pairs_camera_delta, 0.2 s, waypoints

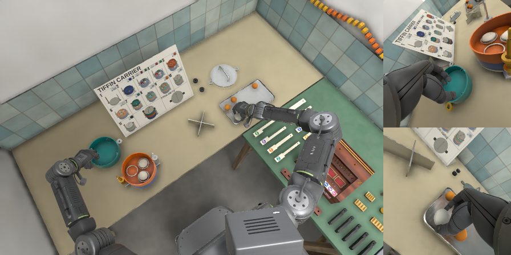R 233 -63 1316, -1 37 93, -65 -70 28, 26, tips 12 7 104, 12 55 105, 5 37 59, -8 34 53, -17 33 48. L -424 151 1119, 0 38 93, -41 84 -34, 24, tips 13 -21 104, 18 -58 105, 3 -58 105, -10 -58 102, -23 -59 92. Base. Camera 2026, 0 -37 -93

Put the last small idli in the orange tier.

R: position x=-1 y=-18 z=-42 rotation rx=+0.0 ry=+0.0 rz=+0.1 grip=-14 thumb thumb_x=+1 thumb_y=+10 thumb_z=-1 index index_x=+1 index_y=-10 index_z=-3 middle middle_x=+0 middle_y=+0 middle_z=-3 ring ring_x=+0 ring_y=+0 ring_z=-2 little little_x=+0 little_y=+0 little_z=-2 | L: position x=+0 y=+0 z=+0 rotation rx=+0.0 ry=+0.0 rz=+0.0 thumb thumb_x=+1 thumb_y=+0 thumb_z=+0 index index_x=+0 index_y=+1 index_z=+0 little little_x=+0 little_y=+0 little_z=+0 | base forward=+0 left=+0 turn_left=+0.0
